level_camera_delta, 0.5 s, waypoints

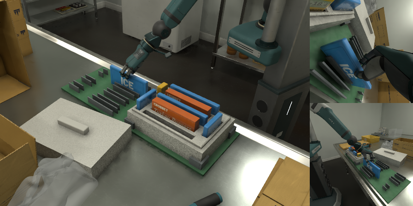R -98 641 1051, -35 89 29, -64 0 -77, 14, tips 15 31 124, 21 59 126, 4 61 125. Base. Camera 745, 1 60 80, 100 -2 0

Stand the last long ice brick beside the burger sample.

R500469500500500500486t502523492i499483494m501493497 B500500500
